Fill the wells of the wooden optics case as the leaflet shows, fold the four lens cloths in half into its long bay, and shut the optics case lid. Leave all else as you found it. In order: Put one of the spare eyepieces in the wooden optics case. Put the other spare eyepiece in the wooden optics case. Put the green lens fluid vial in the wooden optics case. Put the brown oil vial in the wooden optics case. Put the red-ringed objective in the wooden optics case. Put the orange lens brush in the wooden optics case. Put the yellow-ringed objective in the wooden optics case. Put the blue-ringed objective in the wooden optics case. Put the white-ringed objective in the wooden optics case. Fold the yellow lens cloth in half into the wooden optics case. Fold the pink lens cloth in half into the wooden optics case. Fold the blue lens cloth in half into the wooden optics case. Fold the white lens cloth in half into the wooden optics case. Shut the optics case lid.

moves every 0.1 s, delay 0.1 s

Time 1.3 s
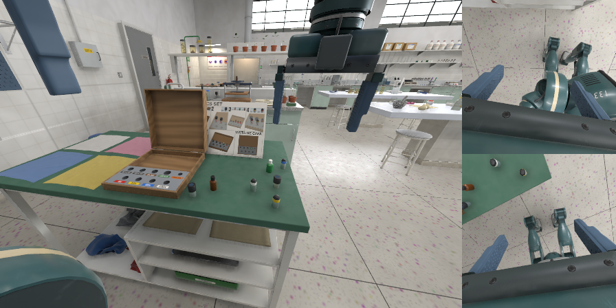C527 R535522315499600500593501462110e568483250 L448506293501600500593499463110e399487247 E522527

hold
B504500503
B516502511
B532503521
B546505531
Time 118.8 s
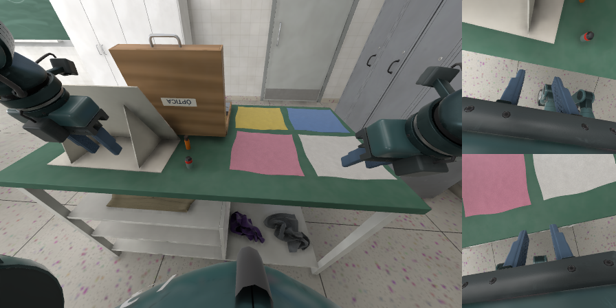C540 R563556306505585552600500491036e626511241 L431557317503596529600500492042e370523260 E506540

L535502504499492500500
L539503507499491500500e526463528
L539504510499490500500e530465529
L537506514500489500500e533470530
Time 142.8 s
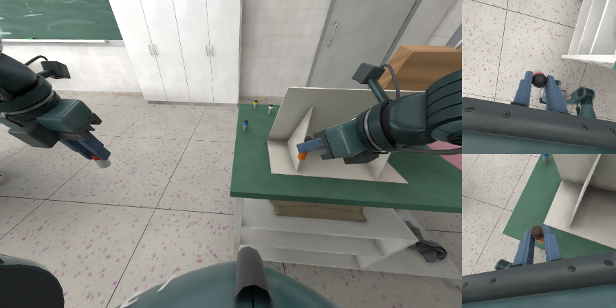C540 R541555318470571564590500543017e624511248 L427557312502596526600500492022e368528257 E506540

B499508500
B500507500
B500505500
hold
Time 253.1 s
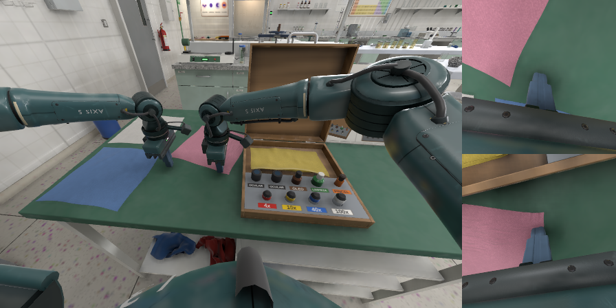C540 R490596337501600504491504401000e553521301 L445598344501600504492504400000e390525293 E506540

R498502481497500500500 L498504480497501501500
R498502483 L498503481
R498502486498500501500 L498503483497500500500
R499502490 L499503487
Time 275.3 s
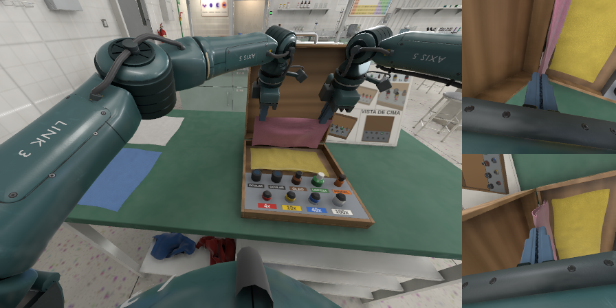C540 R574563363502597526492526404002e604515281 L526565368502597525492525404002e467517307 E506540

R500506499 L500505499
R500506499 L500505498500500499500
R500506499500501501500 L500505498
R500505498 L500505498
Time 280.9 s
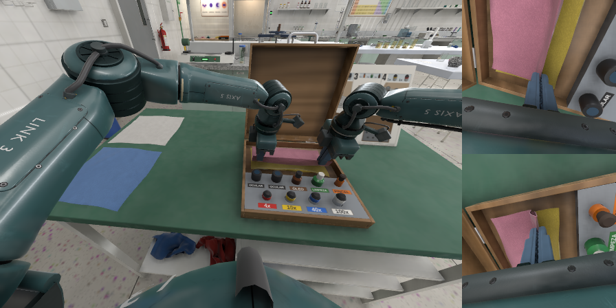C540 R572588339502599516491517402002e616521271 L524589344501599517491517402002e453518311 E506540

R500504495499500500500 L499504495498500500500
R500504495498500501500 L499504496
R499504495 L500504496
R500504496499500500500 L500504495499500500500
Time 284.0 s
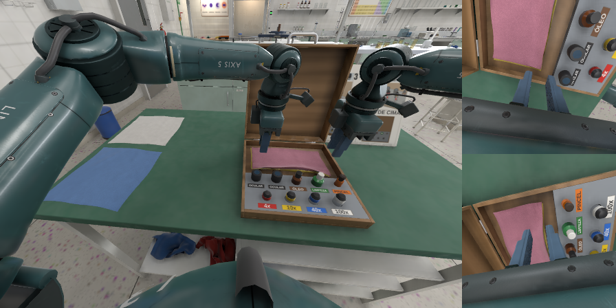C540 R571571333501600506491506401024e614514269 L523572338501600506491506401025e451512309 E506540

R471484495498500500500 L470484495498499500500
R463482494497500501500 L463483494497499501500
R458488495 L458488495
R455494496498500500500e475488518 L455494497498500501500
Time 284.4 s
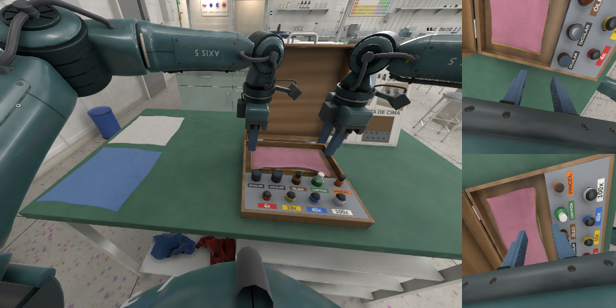C540 R559564331500600503491503400040e608510274 L510566336500600503491503400040e437508307 E506540

R453499497e472489519 L454499498
R453501499e470491519 L453501499499501500500
R454503499499501501500e470494519 L454502500499501500500
R455503500 L455503501
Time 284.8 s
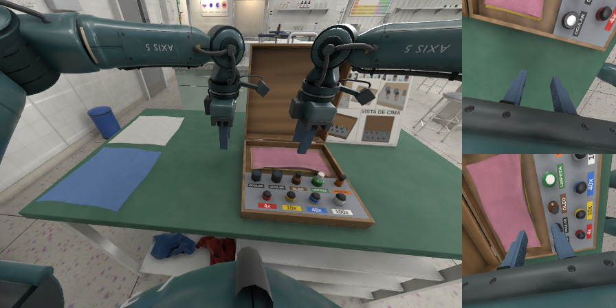C540 R540564330501600501491501400040e595506283 L491565335500600502491502400040e419509304 E506540

R454504500 L455504501
R454505500 L454505500499501500500
R454506500500501500500 L454505501
R454507501 L455507502499501500500
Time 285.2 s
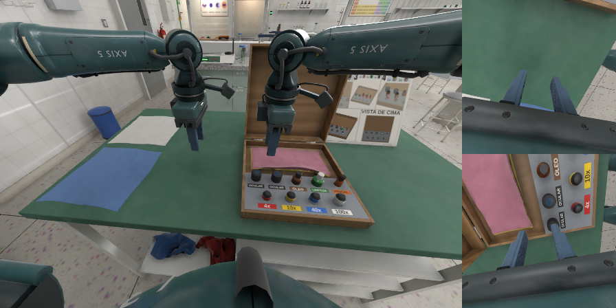C540 R520566330500600500490500401040e581505290 L472567336501600501490501401040e403512298 E506540

R455510501e462502512 L456510502
R456514500e462504511 L457514501
R459520500e464508511 L459519501500501501500
R462523501500501501500 L463524502
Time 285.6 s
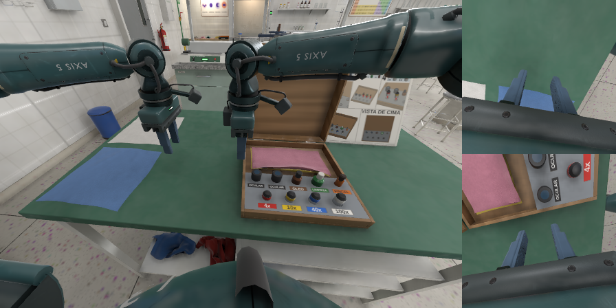C540 R502571330500600500489500401040e565507295 L453572336501600500489500401040e391518291 E506540

R469524502 L468525502
R474522501 L475522502
R481517500 L482516501
R488511500 L488511501
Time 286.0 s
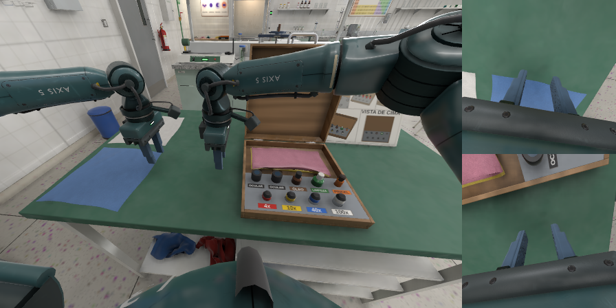C540 R489580330500600500488500401040e555513298 L441582337500600500488500401040e384524286 E506540

R494506501 L494506500
hold
R500500500 L500500500500501500500
hold
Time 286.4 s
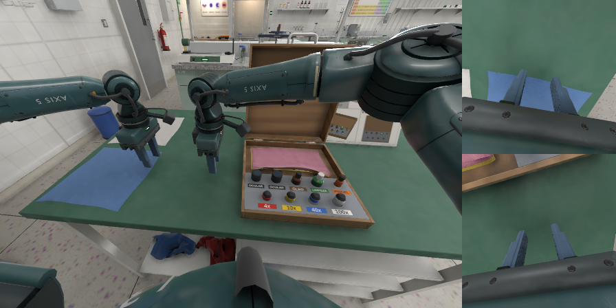C540 R487583331500600500488500401040e553514299 L438584337500600500488500401040e383525286 E506540

hold
hold
B500502500
B500506500
B499511500
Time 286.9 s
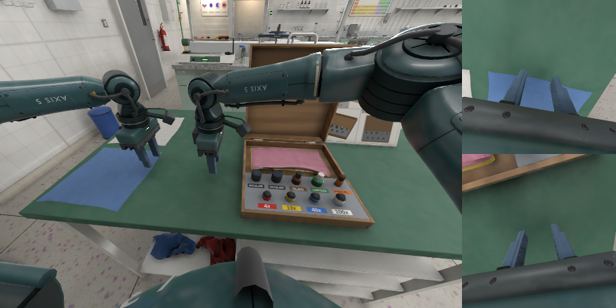C540 R487582331500600500488500401040e552514299 L438584337500600500488500401040e383525286 E506540

B499517500
B499521500
B499525501
L500500501 B499528501
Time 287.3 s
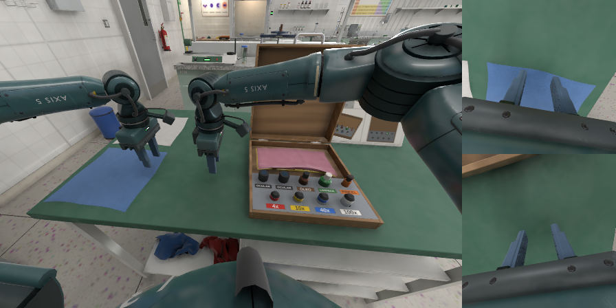C540 R487582331500600500488500401040e552514299 L438584337500600500488500401040e382525286 E506540

B499531500
B499534500
B498537500
B498538501
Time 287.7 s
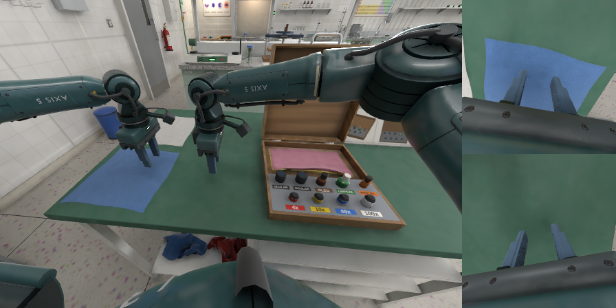C540 R487582331500600500488500401040e551514299 L438584337500600500488500401040e381525286 E506540

B498538501
B498539501
B498539500
B499538500
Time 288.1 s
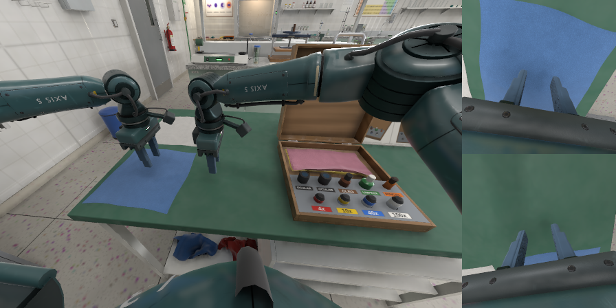C540 R487583331500600500488500401040e551514299 L438584337500600500488500401040e381525286 E506540

B499537500
B498535501
B498532501
B499528501
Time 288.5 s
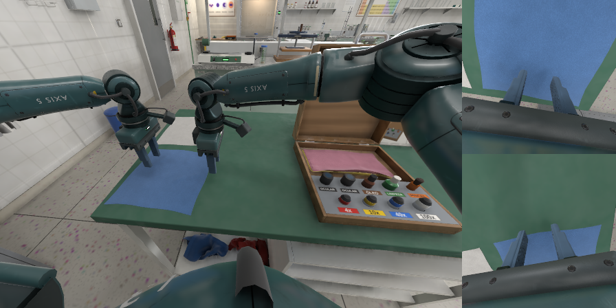C540 R487583331500600500488500401040e552514299 L438584337500600500488500401040e382525286 E506540

B499524500
B499521500
B499516500
B500512500
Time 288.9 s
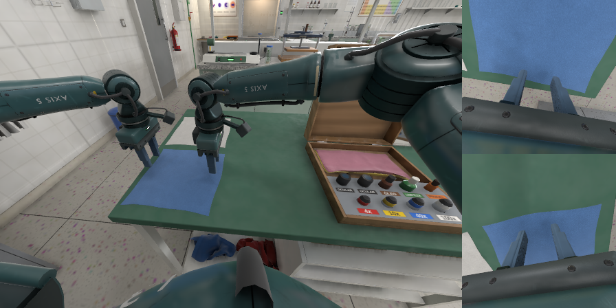C540 R487582331500600500488500401040e552514299 L438584337500600500488500401040e383525286 E506540

B500507500
hold
hold
hold
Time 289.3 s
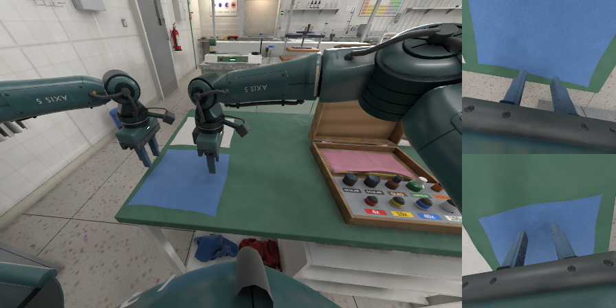C540 R487583331500600500488500401040e553514298 L438584337500600500488500401040e384525286 E506540

hold
R500500500
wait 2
R500504500 L500504500
R500508500 L500508500
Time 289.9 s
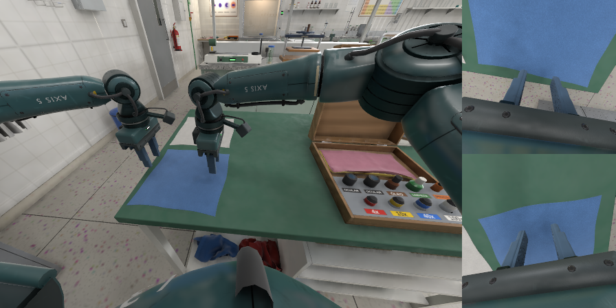C540 R487583331500600500488500401040e553514299 L438584337500600501488500401040e384525286 E506540

R500513500 L500513500
R500516500 L500516499
R500518499500501500500 L499517499
R500517500 L499517500
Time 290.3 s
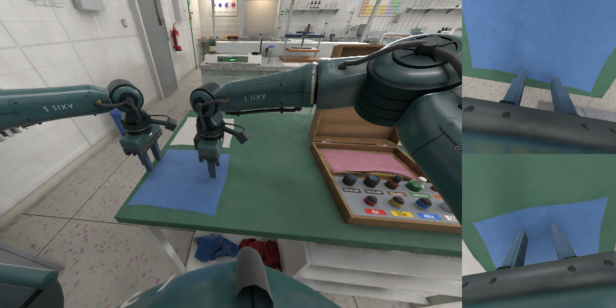C540 R487589331500600500488500401040e553517300 L438590337500600500488500401040e383527286 E506540

R500516500 L500515500
R500513500 L500513500
R501509500 L500509500500501500500
R501506500 L500506500
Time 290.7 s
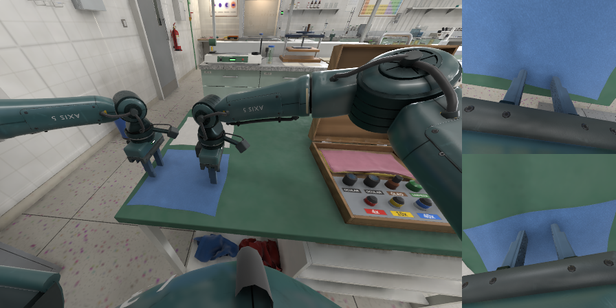C540 R487595331500600500487500401040e552520300 L438596337500600500487500401040e383529287 E506540

R500504500 L500503500
hold
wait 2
L500501500
R500502500 L500502500
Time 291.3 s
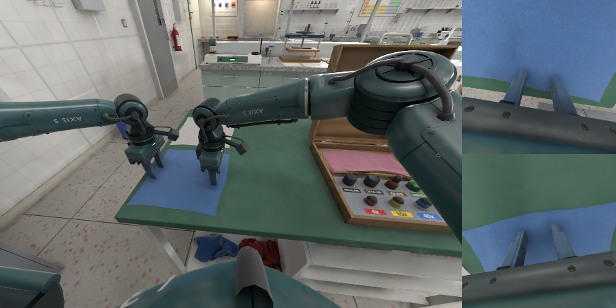C540 R487596331500600500487500401040e552520301 L438597337500600500487500401040e383530287 E506540

R500503500 L500503500
R500504500 L500503500
R500503500 L500504500
R500504500 L500504500
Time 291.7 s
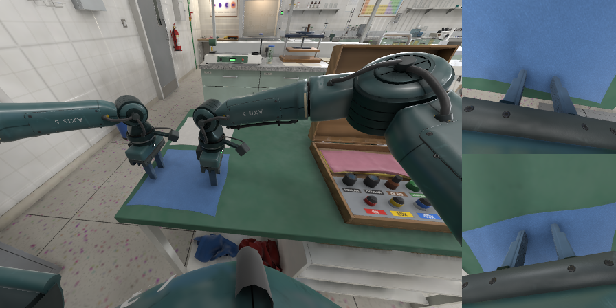C540 R487596331500600500487500401040e552521301 L438598337500600500487500401040e383530287 E506540

L500505500
hold
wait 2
R500503500500500500490 L500504500500500500490
R500503500500500500490 L500504500500500500490
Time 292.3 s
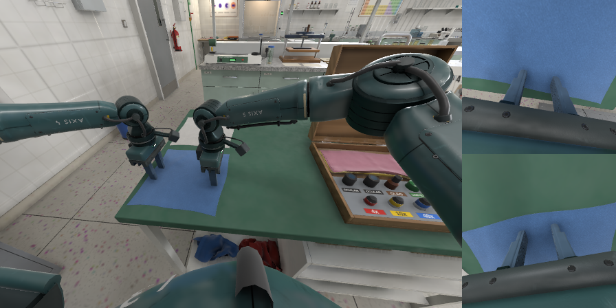C540 R487596331500600500487500401040e552521301 L438598337500600500487500401036e383530287 E506540

R500503500500500500490 L500504500500500500490
R501503500500500500490 L500504501500500500490
R501503501500500500490 L500503501500500500490
R500503501500500500490 L499503501500500500490
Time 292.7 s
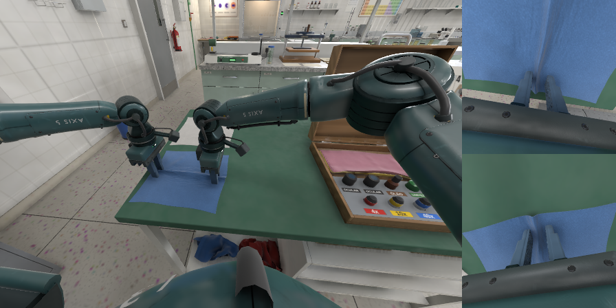C540 R487596331500600500487500401021e552521301 L438598337500600500487500401018e383530287 E506540

R500503501500500500490 L499504500500500500491
R500503500500500500493 L499504500500500500494
R501503501500500499494
hold
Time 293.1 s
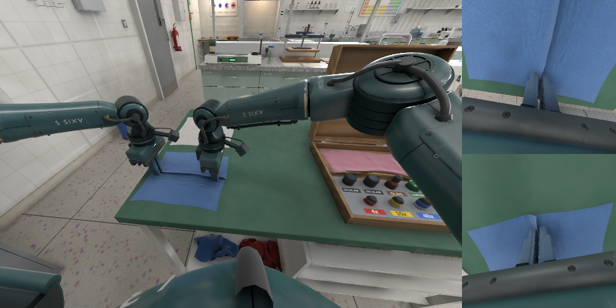C540 R487596331500600500487500401003e552521301 L438598338500600501487501401005e383530287 E506540

R501503500500500500495
hold
hold
R500504500
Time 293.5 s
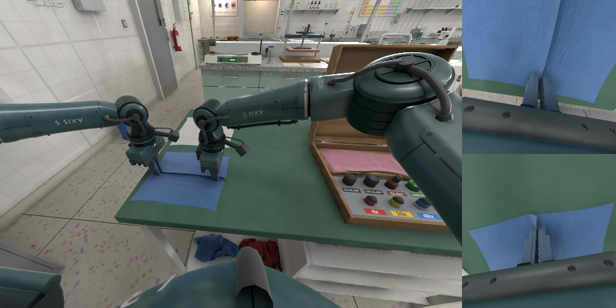C540 R487596331500600500487500401002e552521301 L438598338500600501487501401005e383530287 E506540

hold
hold
R501503500
hold
hold
hold
hold
R500504500
hold
hold
R501503500
hold
hold
hold
R500504500
hold
hold
R501503500
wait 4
R500504500
hold
hold
R501503500
hold
hold
hold
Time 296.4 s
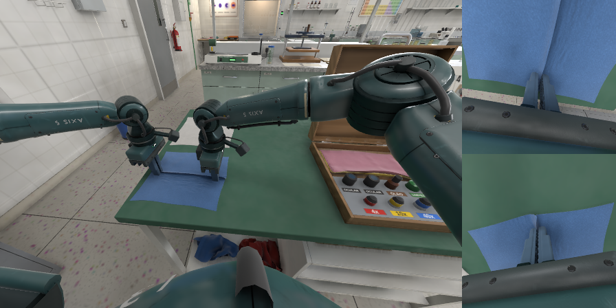C540 R487596331500600500487500401002e552521301 L438598338500600501487501401005e383530287 E506540

hold
R500504500
hold
hold
R501503500
hold
hold
hold
R500504500
hold
hold
R500503500
hold
hold
hold
hold
hold
R500504500
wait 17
R500503500 L499503499
R500502500
L500502499
R500501500
L500501499
hold
L499501500499500500495
hold
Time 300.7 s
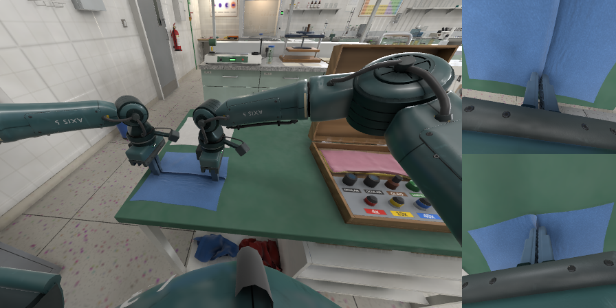C540 R487596331500600500487500401002e552521301 L438598337500600500487500401003e383530287 E506540

hold
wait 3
R500495500 L500495499500499500500
R500488500 L500488499
R500479500500499499500 L500479500501499500500
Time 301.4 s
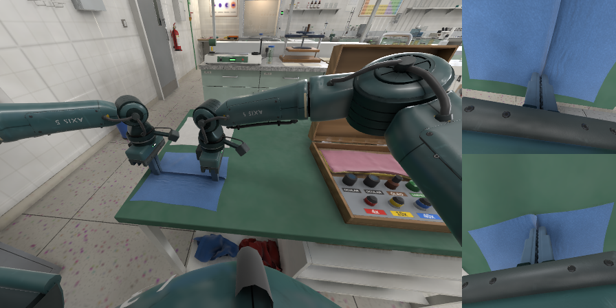C540 R487595331500600500487500401002e553520300 L438596337500600500488500401002e383529287 E506540

R500474500 L500474500
R500471501 L500471500
R501471501 L500471501501499500500
R501470502501500500500 L501471502
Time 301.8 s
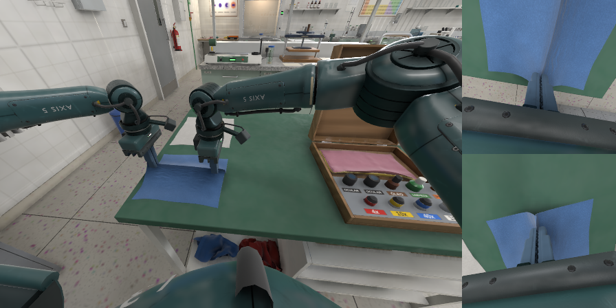C540 R487584331501600500488500401002e553515299 L438585337500600501488501401002e383526285 E506540

R501472502502500500500 L501471502502500500500
R501471503503499500500 L501471502502500500500
R502472504503499499500 L502472503503499500500
R504472507503500499500 L504473505503499500500e504486499
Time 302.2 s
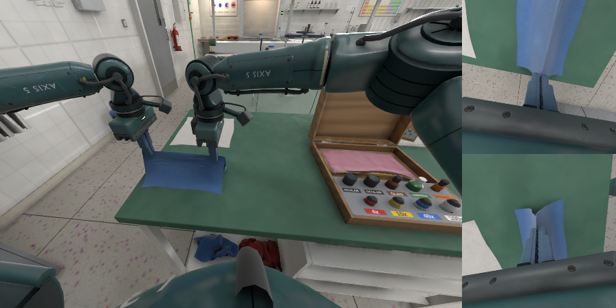C540 R487572332500600503489503401002e554509296 L439573338500600503489503401002e383523285 E506540

R506474509504500499500 L506474507504499500500
R508475512505499500500 L508475510505499500500
R510477514505499500500 L510477512506499499500
R511481515505499499500 L510480512505499499500
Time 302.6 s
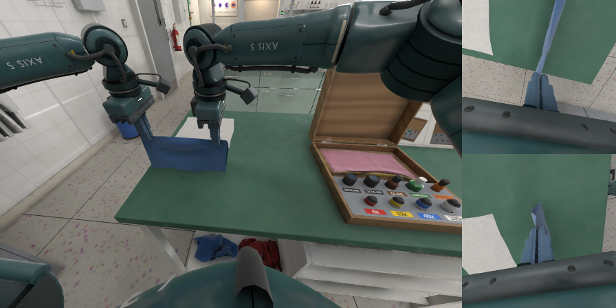C540 R490561336501600509490509401002e555505294 L441562341501600510490510401002e386517286 E506540

R509485513505499499500 L509484511505499500500
R507489510 L507489509
R505493507502499500500 L505493506502500500500
R503496504 L502497503
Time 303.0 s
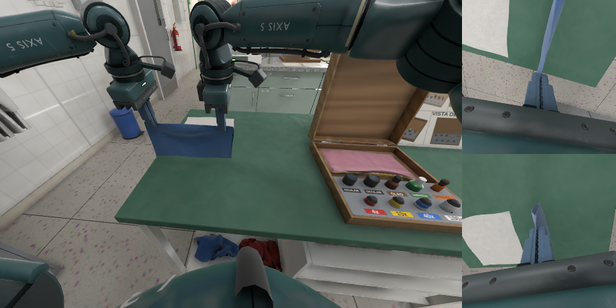C540 R494555341502599514491514401002e556503293 L445556346501599515492515402002e389515288 E506540

R501499501501500500500 L500499501501500499500
R500500500
L500500500
hold
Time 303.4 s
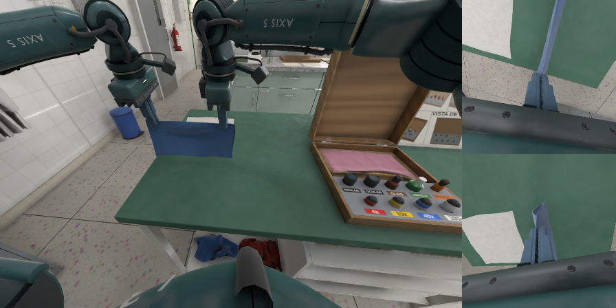C540 R494554341502599516491516402002e557503293 L445556346502599516492516402002e389515288 E506540

hold
hold
B500498500
B500495500
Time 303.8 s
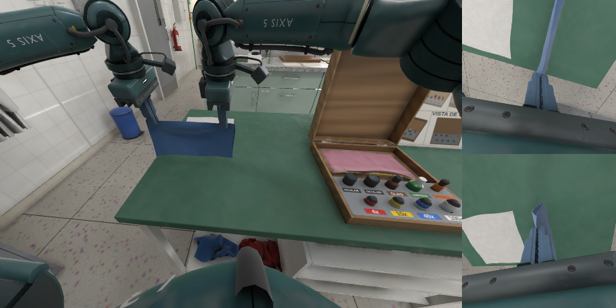C540 R494554341502599516491516402002e557503293 L445556346502599516492516402002e389515288 E506540

B500490500
B501485500
B501480500
B501476500
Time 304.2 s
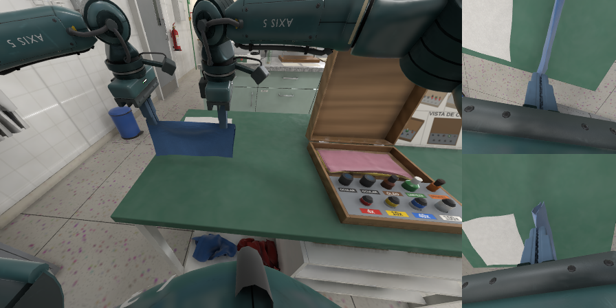C540 R494554341502599516491516402002e558503293 L445556346502599516492516402002e391515288 E506540

B501472500
B502469500
B502466500
B502464501
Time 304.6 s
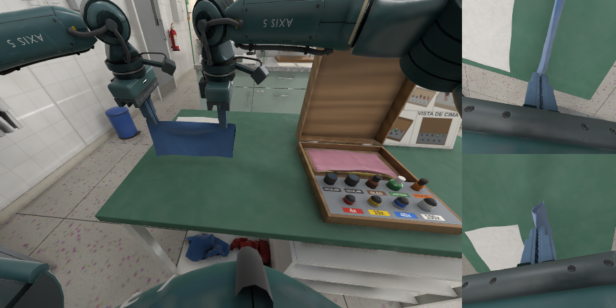C540 R494554341502599516491516402002e558503293 L445556346502599516492516402002e391515288 E506540

B501462501
B501462500
B502462500
B502461500
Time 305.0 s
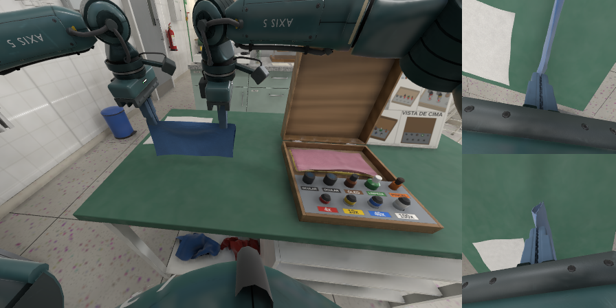C540 R494554341502599516491516402002e559503293 L445556346502599516492516402002e391515288 E506540

B502462500
B502464500
B502466500
B501469500
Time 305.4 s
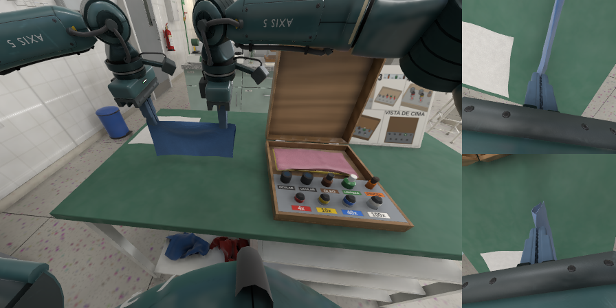C540 R494554341502599516491516402002e558503293 L445556346502599516492516402002e391515288 E506540

B501472500
B501476500
B501480500
B501485500
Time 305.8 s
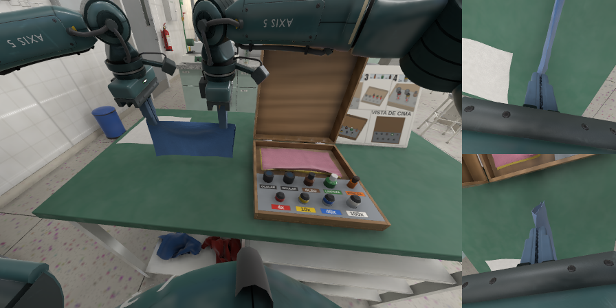C540 R494554341502599515491516402002e558503293 L445556346502599516492516402002e390515288 E506540

B500489501
B500494501
hold
hold
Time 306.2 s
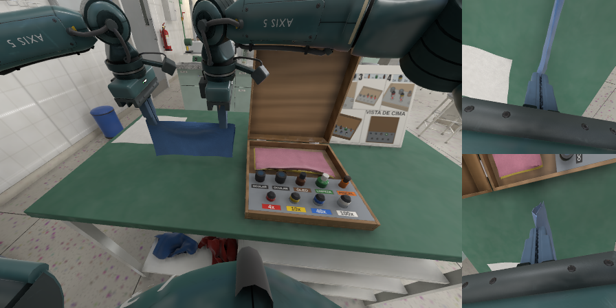C540 R494554341502599516491516402002e556503293 L445556346501599516492516402002e389515288 E506540

hold
hold
hold
hold
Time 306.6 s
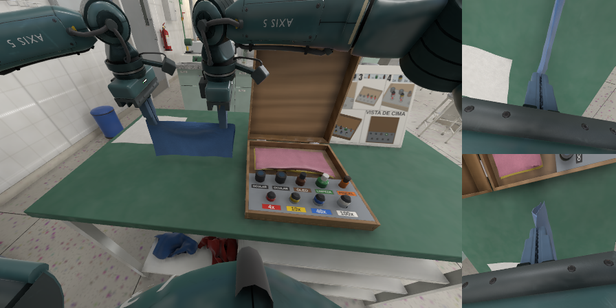C540 R494554341502599516491516402002e557503293 L445556346502599516492516402002e389515288 E506540

hold
hold
hold
R506500501 L506500501
R513499502 L513499502
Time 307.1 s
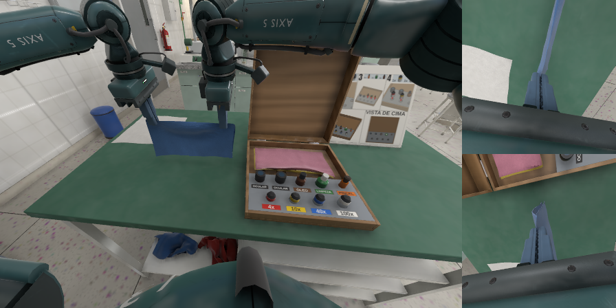C540 R495554341502599516491516402002e557503293 L446556346502599516492516402002e390515288 E506540

R522499503501500500500 L522499504501500500500
R526499503 L526499505502501500500
R529499504501501500500 L529499505
R530499504502501500500 L530499505
